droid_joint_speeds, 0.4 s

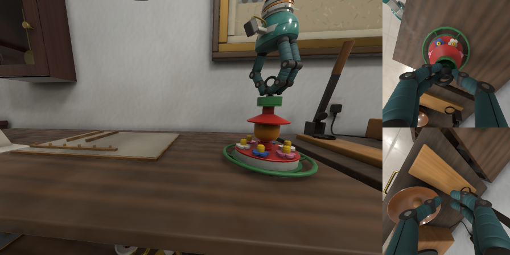R joints 131 66 -100 63 -56 68 134, 694 -243 160, 25 31 -92, 37 85 39, 15, tips 0 -17 145, 12 16 147, -12 16 147. L joints 141 49 -93 83 -63 88 112, 539 53 184, 0 -1 -100, 63 78 -1, 15, tips 0 17 144, 12 -15 145, -12 -15 146. Torso joints 365. Base. Head 31 10. Camera 172 48 144, 84 51 -17, 52 -85 0

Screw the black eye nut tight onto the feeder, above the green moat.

[0.00, 0.00, 0.00, 0.00, 0.00, 0.00, 0.00, 0.88, 0.000, 0.000, 0.000, 0.000, 0.000, 0.000, 0.000, 0.000, 0.000, -0.15, -0.03, 0.24, -0.04, -0.14, 0.14, -2.12, 1.00, 0.000, -0.011, -0.005, 0.000, 0.006, -0.003, 0.000, 0.007, -0.002, 0.001, 0.000, 0.000, 0.000, 0.00, 0.00]
